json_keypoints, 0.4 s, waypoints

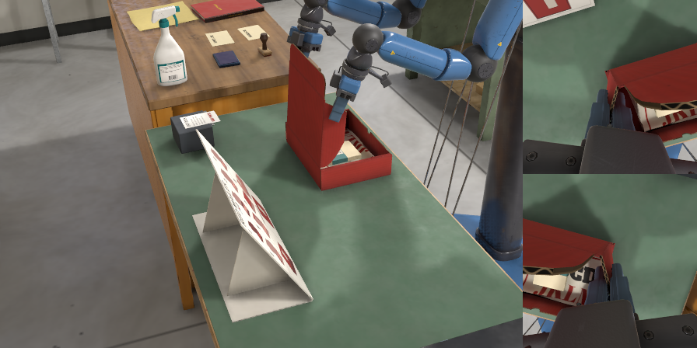R 581 -155 236, 33 12 -94, 44 -90 4, 7. L 579 148 237, 33 -11 -94, -44 -90 -5, 7. Base. Camera 1163 1594 1094, -21 -81 -55, -96 29 -6
{"right": {"points": [540.6, -169.9, 347.8, 574.6, -143.2, 235.0, 586.6, -167.7, 236.1]}, "left": {"points": [539.0, 161.6, 349.3, 573.2, 136.1, 236.3, 585.1, 160.6, 237.6]}, "base": [0.0, 0.0, 0.000]}

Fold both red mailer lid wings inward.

{"right": {"points": [488.7, -142.3, 324.8, 549.7, -126.8, 221.7, 550.2, -154.3, 221.5]}, "left": {"points": [487.0, 134.2, 326.3, 548.2, 119.2, 223.3, 548.5, 146.8, 223.2]}, "base": [0.1, 0.4, 0.000]}
